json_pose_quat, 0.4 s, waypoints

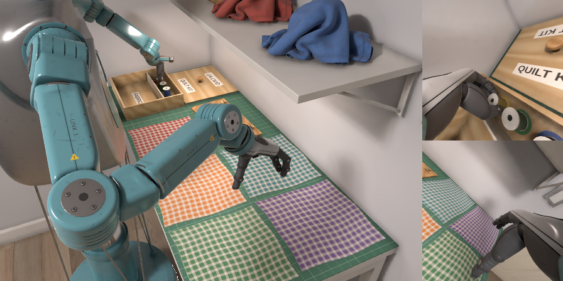R 383 -403 1030, 0 0 -100, 100 0 0, 96, tips 15 -12 123, 21 106 124, 4 106 125. L 428 557 843, -1 2 -100, -38 -93 -1, 23, tips 14 -27 124, 21 -64 125, 4 -66 125. Base. Camera 53 -920 1587, 31 74 -59, 91 -41 -4
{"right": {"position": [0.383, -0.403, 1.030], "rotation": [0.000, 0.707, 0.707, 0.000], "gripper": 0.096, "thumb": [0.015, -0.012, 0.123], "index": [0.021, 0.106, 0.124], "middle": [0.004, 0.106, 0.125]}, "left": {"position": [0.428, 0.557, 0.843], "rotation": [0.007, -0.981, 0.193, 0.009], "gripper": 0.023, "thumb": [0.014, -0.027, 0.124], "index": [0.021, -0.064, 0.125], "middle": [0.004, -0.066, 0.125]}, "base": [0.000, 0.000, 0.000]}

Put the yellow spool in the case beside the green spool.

{"left": {"gripper": 0.030, "thumb": [0.015, -0.025, 0.125], "index": [0.021, -0.068, 0.125], "middle": [0.004, -0.070, 0.126]}}
